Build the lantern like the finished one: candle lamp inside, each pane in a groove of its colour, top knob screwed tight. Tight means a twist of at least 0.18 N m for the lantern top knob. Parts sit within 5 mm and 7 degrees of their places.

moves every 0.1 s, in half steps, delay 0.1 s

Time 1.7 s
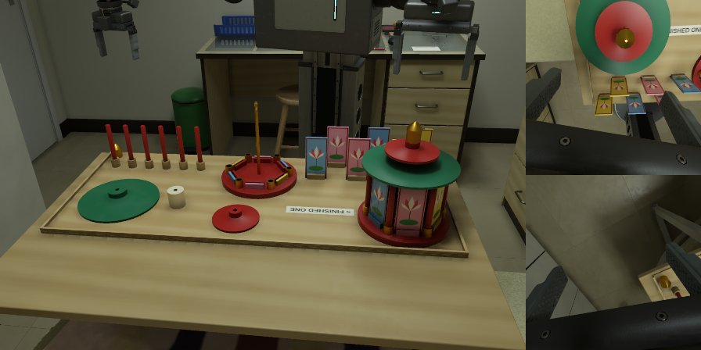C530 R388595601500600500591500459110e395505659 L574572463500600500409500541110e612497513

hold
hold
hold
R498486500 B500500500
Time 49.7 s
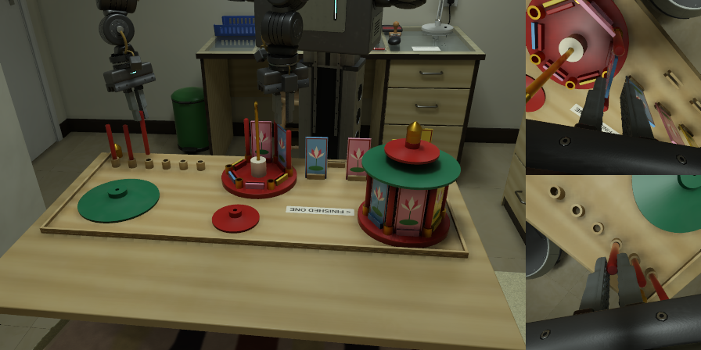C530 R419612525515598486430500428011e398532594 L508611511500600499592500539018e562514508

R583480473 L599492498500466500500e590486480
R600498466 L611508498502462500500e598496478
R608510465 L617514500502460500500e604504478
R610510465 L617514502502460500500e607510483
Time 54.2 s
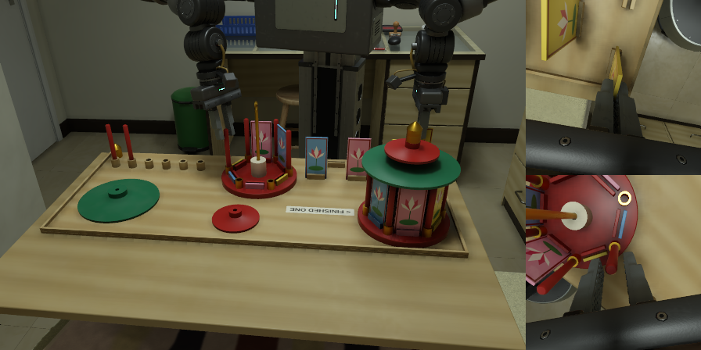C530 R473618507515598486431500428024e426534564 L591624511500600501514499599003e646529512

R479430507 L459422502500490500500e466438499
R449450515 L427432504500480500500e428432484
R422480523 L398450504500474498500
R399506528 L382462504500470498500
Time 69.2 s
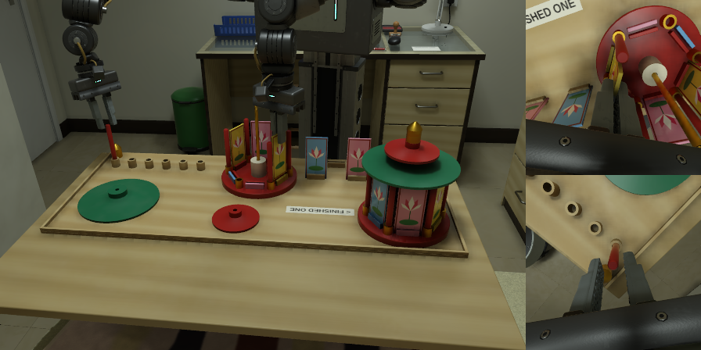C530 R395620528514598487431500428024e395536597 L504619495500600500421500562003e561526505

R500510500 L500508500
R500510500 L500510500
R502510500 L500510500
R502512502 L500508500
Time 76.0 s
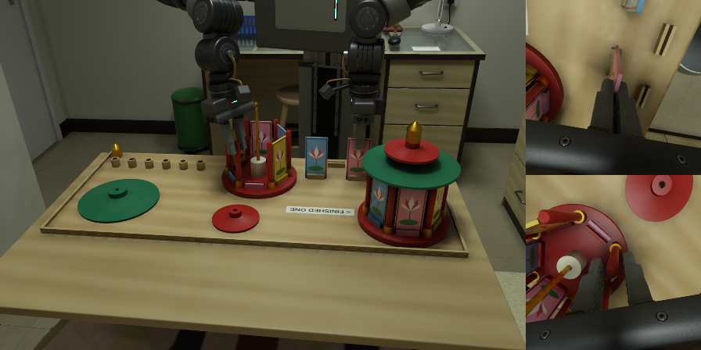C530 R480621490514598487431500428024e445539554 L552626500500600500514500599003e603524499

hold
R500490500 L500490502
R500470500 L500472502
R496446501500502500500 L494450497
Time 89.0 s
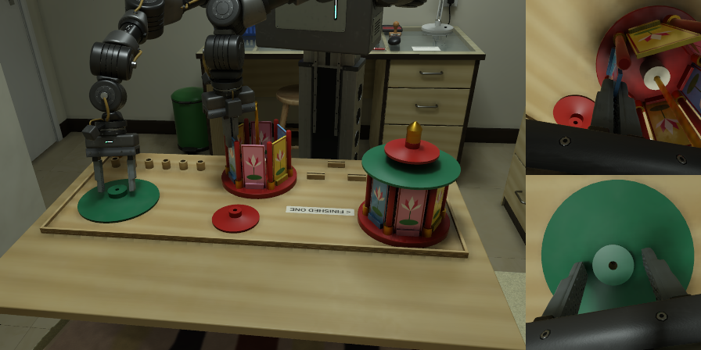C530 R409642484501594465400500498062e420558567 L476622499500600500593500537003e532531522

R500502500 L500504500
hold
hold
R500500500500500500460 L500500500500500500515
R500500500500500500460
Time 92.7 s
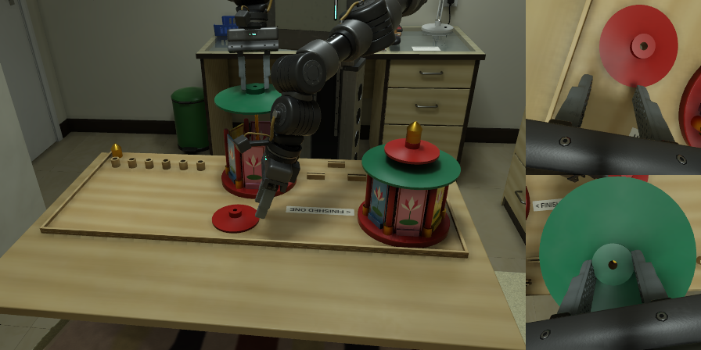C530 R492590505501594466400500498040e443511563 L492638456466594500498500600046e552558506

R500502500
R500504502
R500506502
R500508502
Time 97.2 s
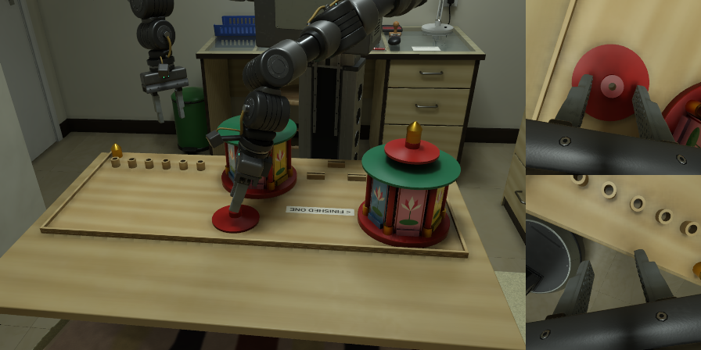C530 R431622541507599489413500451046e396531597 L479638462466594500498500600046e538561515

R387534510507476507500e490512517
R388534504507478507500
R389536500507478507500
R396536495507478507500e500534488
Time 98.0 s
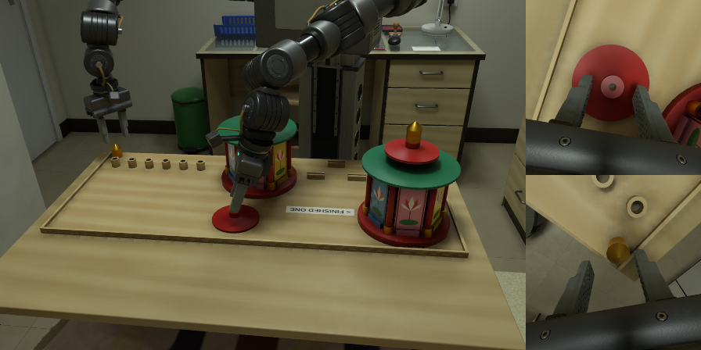C530 R392637543500600500431500428046e394540598 L478638462466594500498500600046e538561515

hold
hold
hold
L500514500
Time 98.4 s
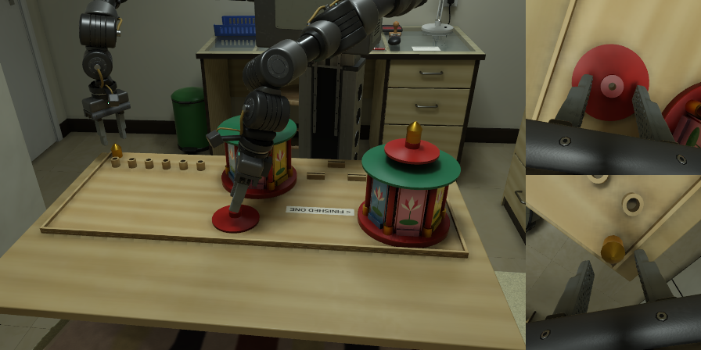C530 R392637543500600500431500428046e394540598 L479638462466594500498500600046e538561515

L500528502
L500534502
R500500500 L500528500
L500516500
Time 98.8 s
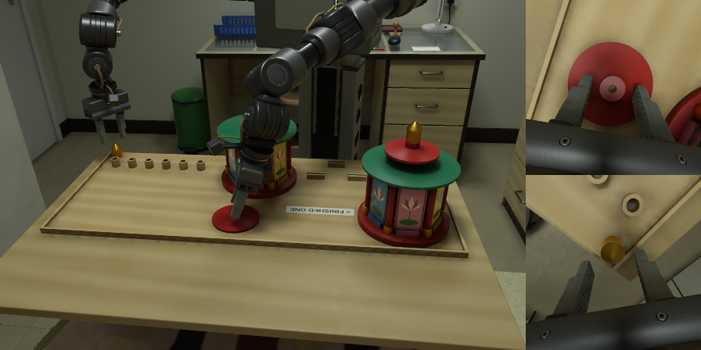C530 R392637543500600500431500428046e394540598 L479643462466594500498500600046e538564516

hold
hold
L500500500500500500460
L500500500500500500460
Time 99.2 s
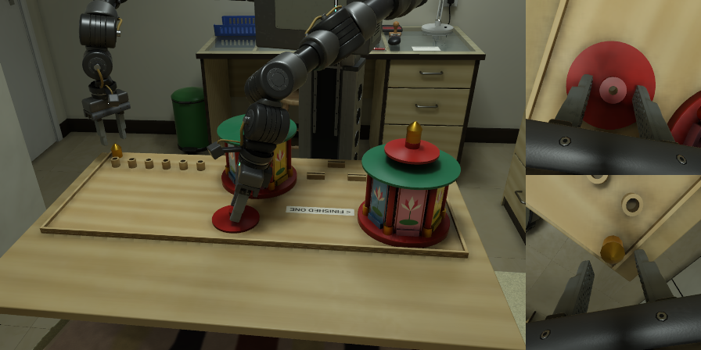C530 R392637543500600500431500428046e394540598 L479645462466594500498500600046e538565516

L500500500500500500460
L500500500500500500472
L502496500
L502480502e514476486
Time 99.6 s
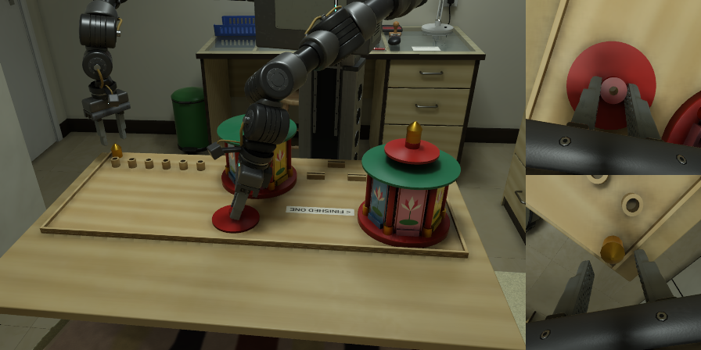C530 R392637543500600500431500428046e394540598 L478645462466594500498500600027e538566516

L502458502e528452472
L503426507
L506400513
L505382519
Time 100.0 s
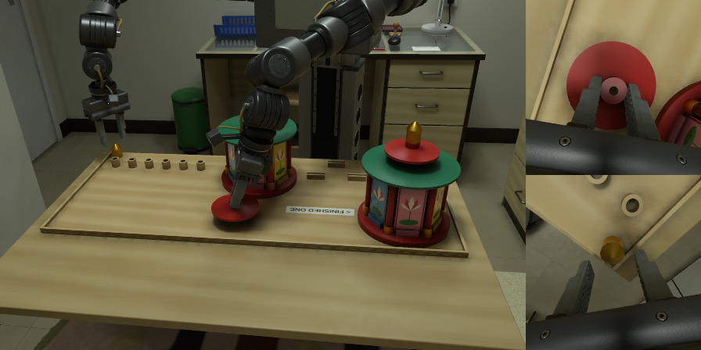C530 R392637543500600500431500428046e394540598 L479632463466594499498500600027e545553510

L507380521500500500500
L507382523
L509386525
L511396540
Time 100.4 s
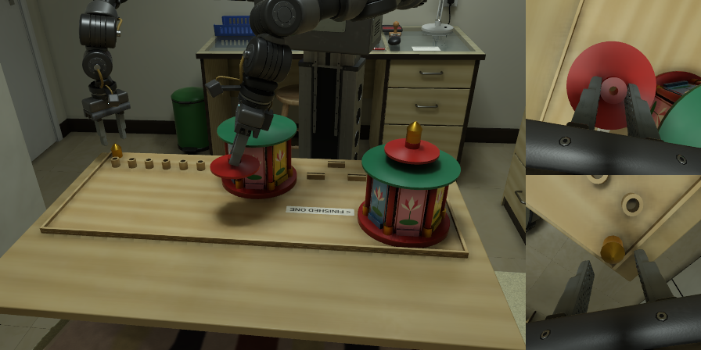C530 R392637543500600500431500428046e394540598 L480612467466594499498501600027e552541506

L516406555
L522416574e564442487
L526424587e564448489
L527438593e559450494
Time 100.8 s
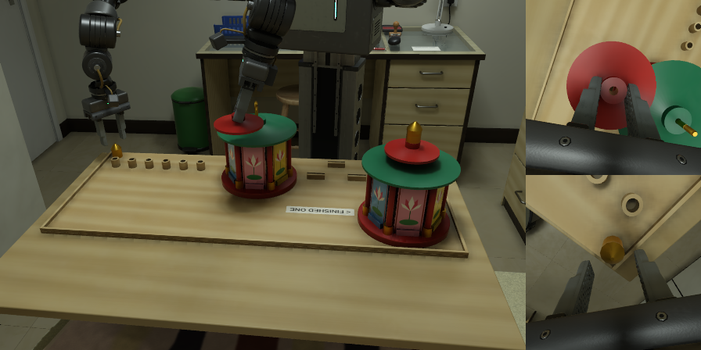C530 R392637543500600500431500428046e394540598 L483593478466594498498501600027e562528504

L527452597e551456497
L526486599e543474496
L527516595
L520536572
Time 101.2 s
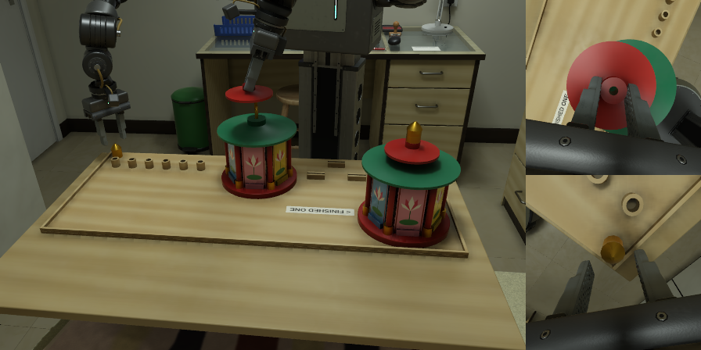C530 R392637543500600500431500428046e394540598 L489587499466594498498501600027e574520502

L512534544
L505526521
hold
hold
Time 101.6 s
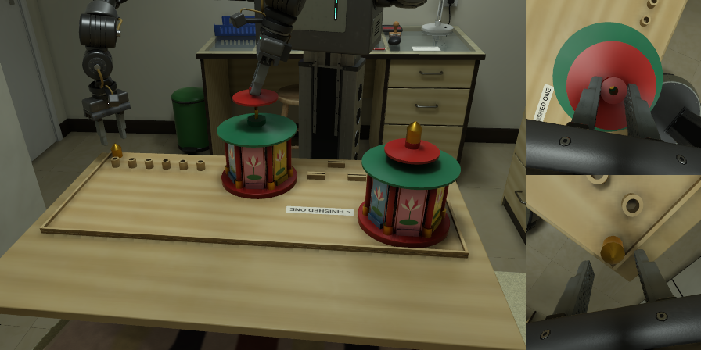C530 R392637543500600500431500428046e394540598 L491592505466594499498500600027e575524501

hold
hold
L502502500
L502504502
L502508502
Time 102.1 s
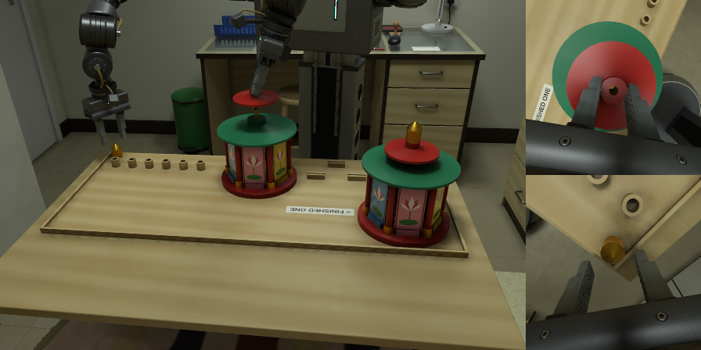C530 R392637543500600500431500428046e394540598 L491592505466594499498500600027e575524501

L500510500
L500512500500500498500
L500512500501500496500
L498512500501500494500
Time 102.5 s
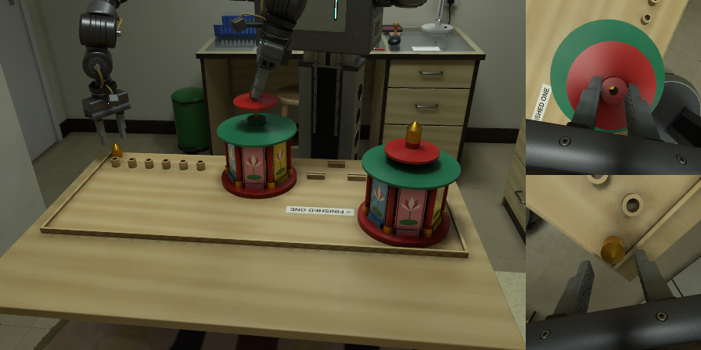C530 R392637543500600500431500428046e394540598 L491594505467594499498500600027e575525500

L498512500
L498512502501500496500
L500512500
L500512500
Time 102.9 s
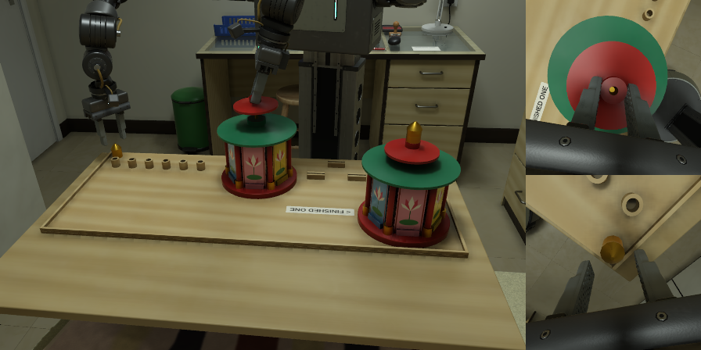C530 R392637543500600500431500428046e394540598 L491597505470595500498500600027e572526501

L500512500
L502512500500500502500
L502512502499500504500
L502512500499500506500
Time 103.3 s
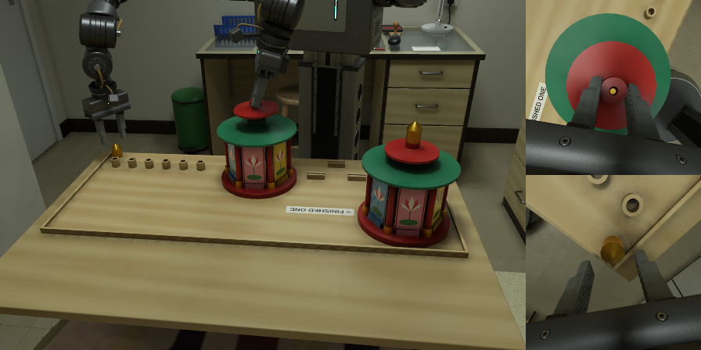C530 R392637543500600500431500428046e394540598 L491599505469595500498500600027e572527501

L502512500499500506500
L502512500
L500512500500500502500
L500512500
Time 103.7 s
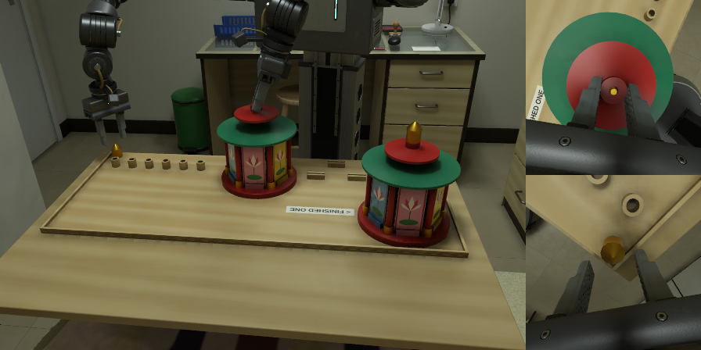C530 R392637543500600500431500428046e394540598 L491602505466594499498500600027e575530499

L500512500
L502508500
L502504500
hold
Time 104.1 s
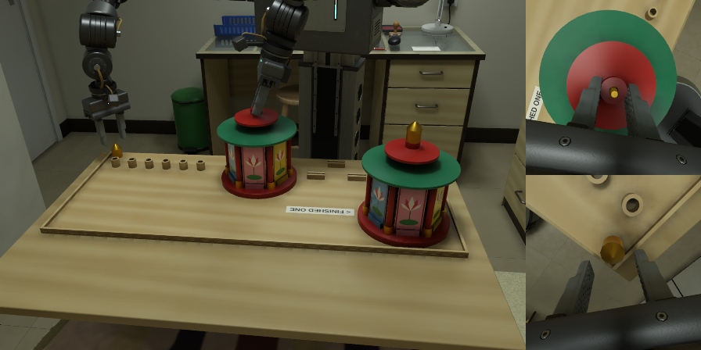C530 R392637543500600500431500428046e394540598 L491604505466594499498500600027e575532499

hold
R502520500
R502540498
R502548498
R500540498
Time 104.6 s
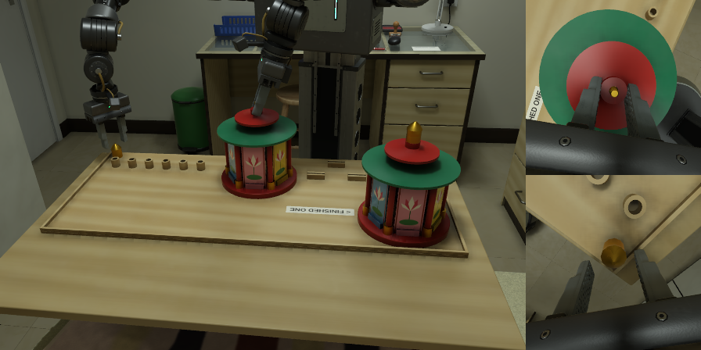C530 R392640543500600500431500428046e394542597 L491604505466594499498500600027e575532499

R502524500
hold
hold
R500498500498500500460 L500500500500500500513
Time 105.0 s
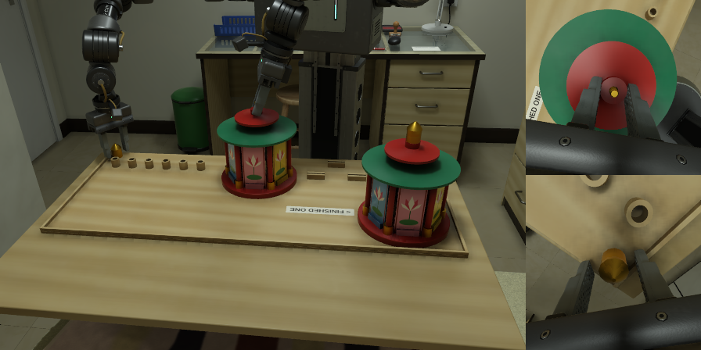C530 R393646543500600500431500428046e395546596 L491604505466594499498500600027e575532499

R500498500500500500460
R500500500500500500460
R500500500
R500496500 L500496500
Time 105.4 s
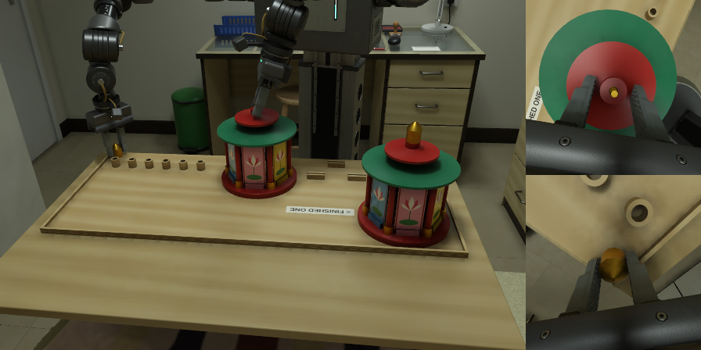C530 R393646543500600500431500428029e394546596 L491604505466594499498500600040e575532499

R502482498 L502482500
R508464497500498500500 L508462499
R530446490500490500500 L531450494501500496500
R555436482500484500500 L559448486501500490500e537440509
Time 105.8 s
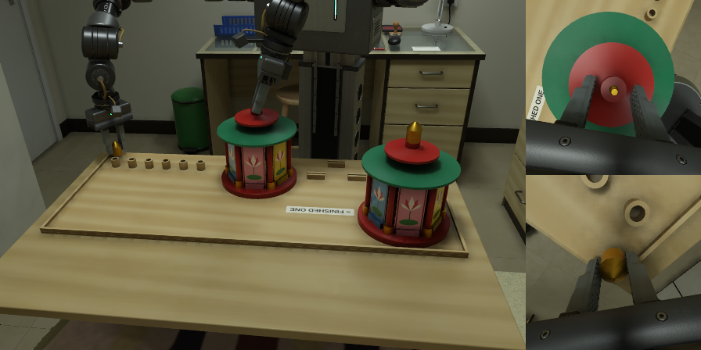C530 R393642542500600500431500427029e394542597 L492599505466594499498500600040e577528499

R581434469500476500500 L590460478500500484500e555432510
R596442463500472498500 L611472471501500482500e567442510
R602448462500470498500 L621482471501500480500e573450510
R602450462500470500500 L622484469501500480500e570450516
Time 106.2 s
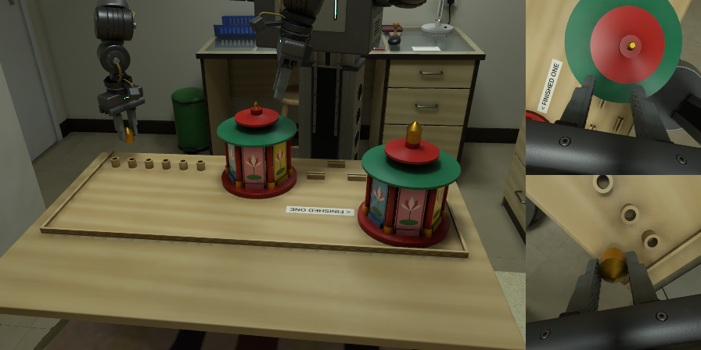C530 R409630536500600500444500417029e399535590 L510592501476597500498500600040e589516501

R598448463500470500500 L619484470501500480500e566444521
R600450464500470500500 L619482472501500478500e561450523
R600450464500470500500 L619484472501500478500e555450528
R600450462500470500500 L611488473501500480500e547462525
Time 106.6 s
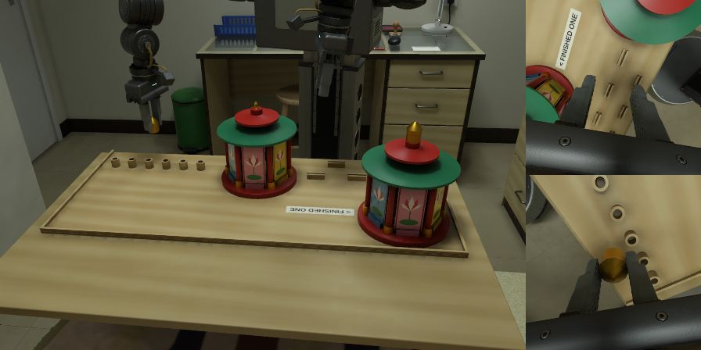C530 R426621530500600500460500408029e406529583 L531589495487599500498500600040e599508504

R600448462500470498500 L586498478500500484500e532478515
R600448462500470498500 L555504486500500488500
R600450462500470500500 L525506493
R598450463500472500500
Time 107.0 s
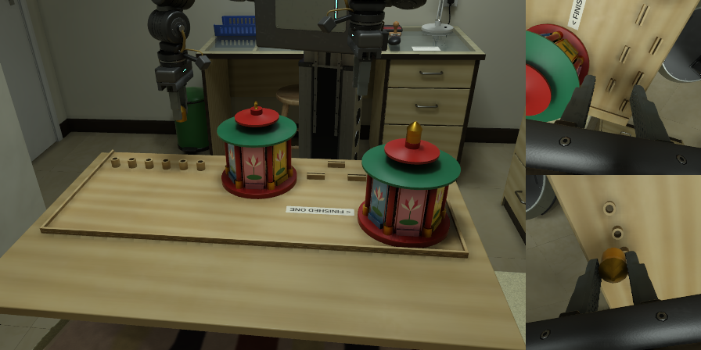C530 R447611522500600500480500402029e418522574 L548588491498600500498500600040e607504507

R598450463500472500500e588452462
R598448463500470500500e598446467
R598450463500470500500e599452472
R600450462500470500500
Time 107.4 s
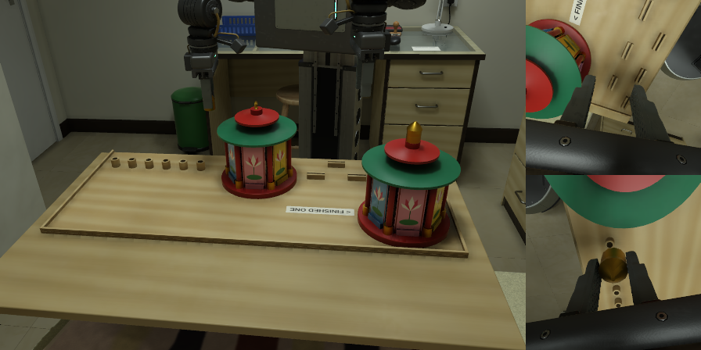C530 R469600514500600500503500400029e440511564 L549589491500600500498500600040e607504507

R598458463500470500500
R594468465500472500500
R570486474498478500500
R547500482498484498500
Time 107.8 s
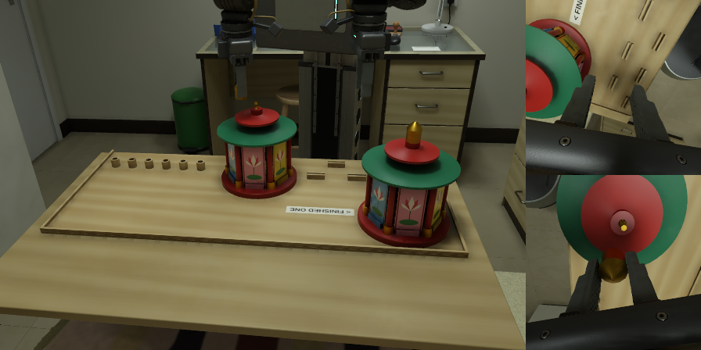C530 R488592507500600501522501403029e459508560 L549589491500600500498500600040e607504507

R519506493
hold
R498500500500500500500
hold
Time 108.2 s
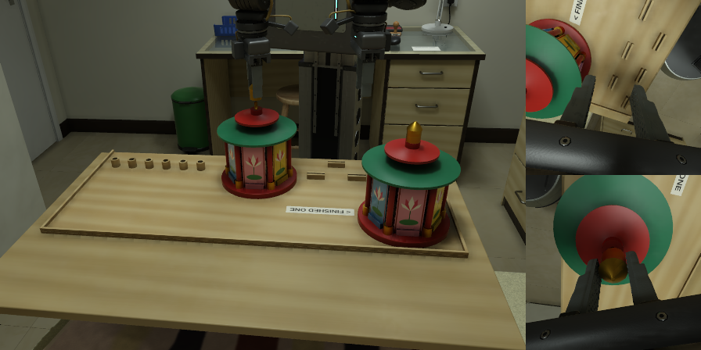C530 R492593505501600500527500404029e460509559 L549589491500600500498500600040e607504507

hold
hold
R500502502500500502500
R500506502
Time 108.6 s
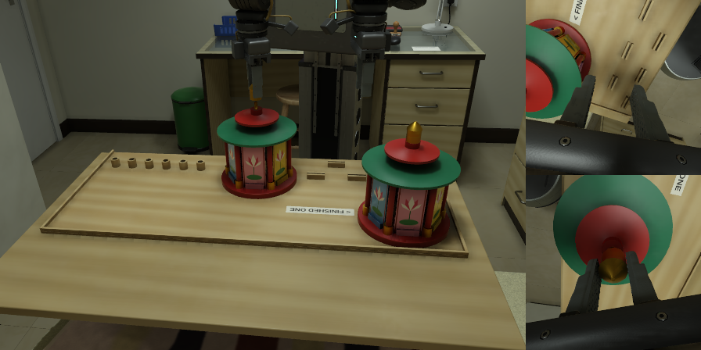C530 R492593505500600500527500404029e461509559 L549589491500600500498500600040e607504507

R500508502
R500510500
R500510500
R500512500
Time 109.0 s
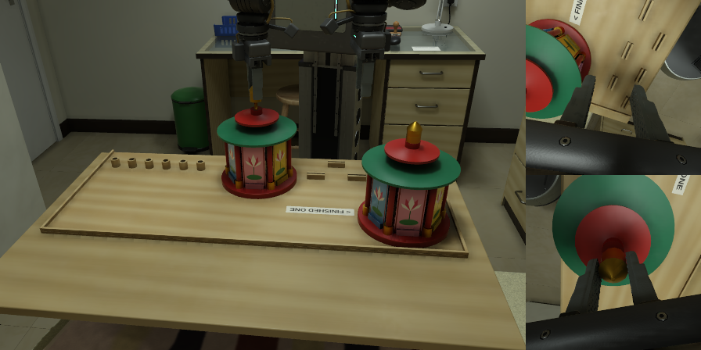C530 R492594505499600500527500404029e461509558 L549589491500600500498500600040e607504507

R500510502
R500510502
R500510500
R500510500
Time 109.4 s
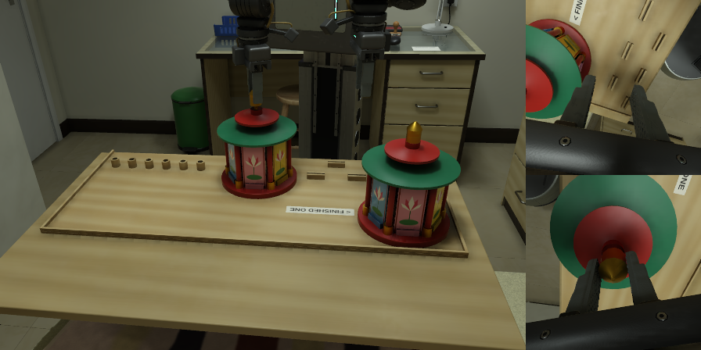C530 R492597505499600500527500404029e460511558 L549589491500600500498500600040e607504507

hold
R500500500
hold
hold
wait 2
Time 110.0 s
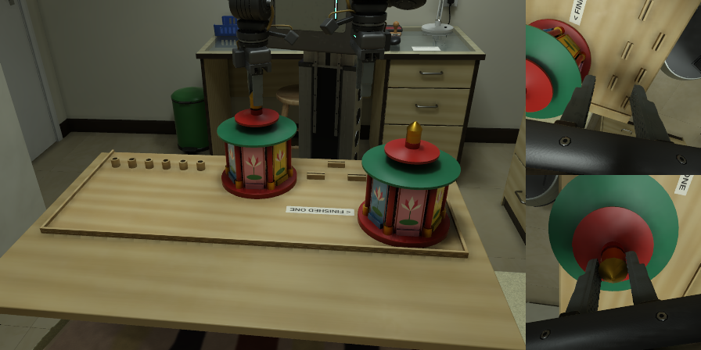C530 R492598505499600500527500404029e460511557 L549589491500600500498500600040e607504507

hold
hold
R500500500500520500506
R500502500500546500500
R500502500500578500500
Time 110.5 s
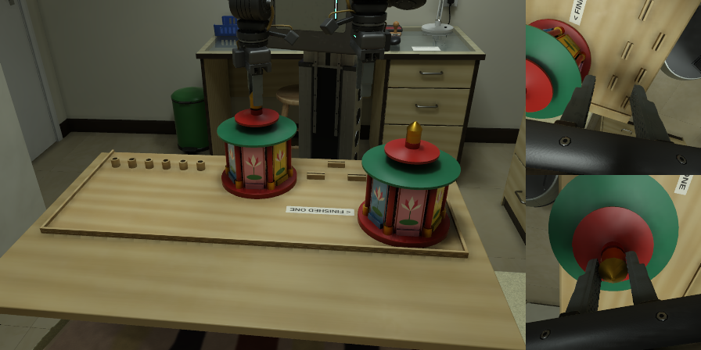C530 R492598505499600500524500403029e460512557 L549589491500600500498500600040e607504507

R500502500500604500500e494510497
R500502500500620500500e498500502
R500502500498622500500
R500502500500622500500e498502500
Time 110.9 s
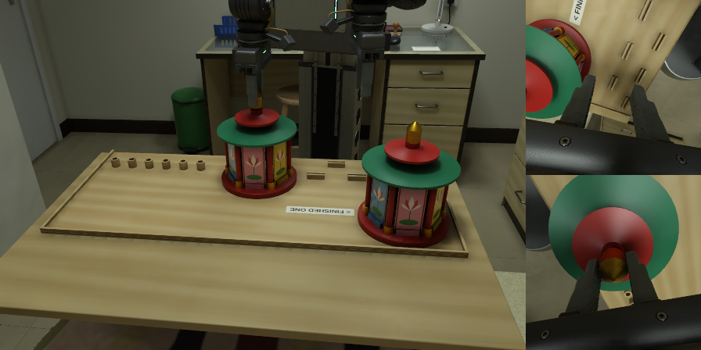C530 R492598505500600500451500413029e459514557 L549589491500600500498500600040e607504507

R500502500500622500500e502496500
R500500500500622500500
R500500500500622502500e500502500
R500500500500622500500e502496502
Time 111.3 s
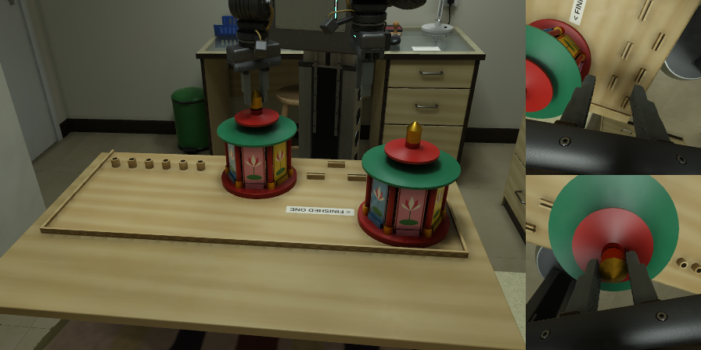C530 R492598505500600500406500467029e459514557 L549589491500600500498500600040e607504507

R500500500500622500500e502498500
R500500500500622502500e500502500
R500500500500622502500e504498501
R500500500500622500500e502500500
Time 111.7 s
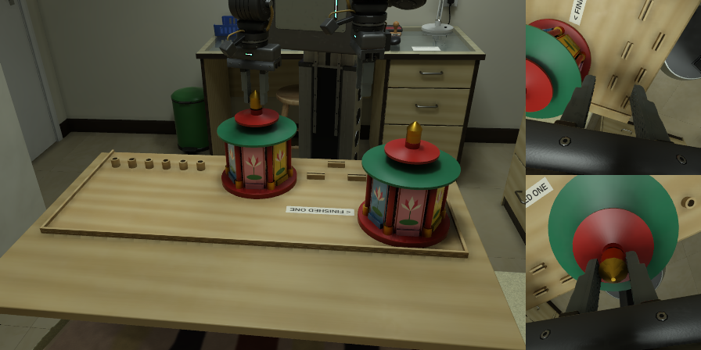C530 R492598505500600500412500548029e459514557 L549589491500600500498500600040e607504507

R500500500500622500500e500502500
R500500500500620500500e502498500
R500500500500622500500e500500500
R500500500500622500500e500502498
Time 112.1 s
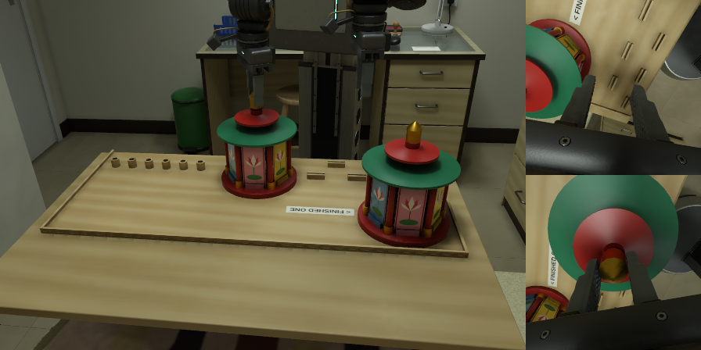C530 R492598505500600500477500597029e459514557 L549589491500600500498500600040e607504507

R500500500500622500500e502500498
R500500500500622502500e500500500
R500500500500622502500e500500502
R500500500500622500500e500498502
